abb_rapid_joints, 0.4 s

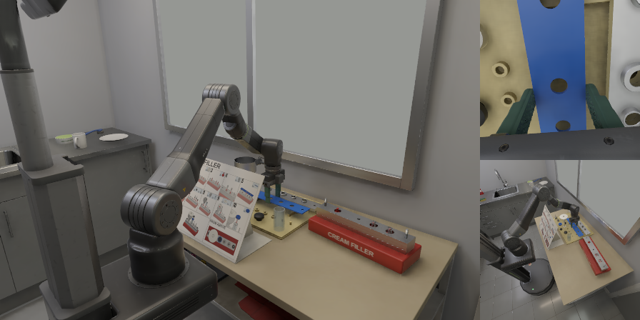R joints -18 63 59 0 58 -74, 693 137 54, 0 -1 -100, 100 5 0, 57. Torso joints 545. Base. Camera -298 -728 665, 65 70 -32, 73 -69 -2
MoveAbsJ [-18.1,63.4,58.7,-0.5,57.6,-74.3], vmax, fine, tool0;
g_MoveTo 57.4;
Set_torso [544.7];
Set_base [0.0,0.0,0.0];

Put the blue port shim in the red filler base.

MoveAbsJ [-15.2,55.9,57.7,-0.3,66.5,-76.8], vmax, fine, tool0;
g_MoveTo 47.4;
